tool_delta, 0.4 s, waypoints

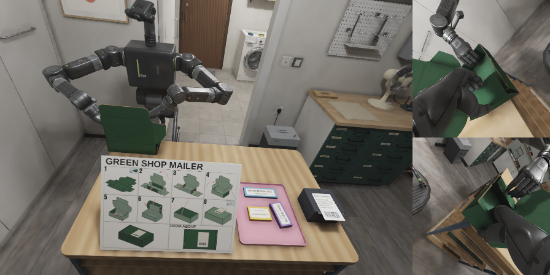R -409 682 826, 4 97 -22, 99 0 16, 4, tips 15 49 122, 21 69 124, 4 67 124, -12 67 120, -28 73 109. L -194 620 834, 1 97 -24, 100 -1 0, 48, tips 14 -14 125, 21 -79 126, 4 -76 125, -13 -77 122, -28 -79 109. Base. Camera 1564, 6 61 79, 99 -10 0

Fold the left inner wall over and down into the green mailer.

R499500499500500500496t503516492i499486496m500494498r500499500l500499500 L500501503501500500505t501504499i500494499m500493500r500493500l500493500 B500500500
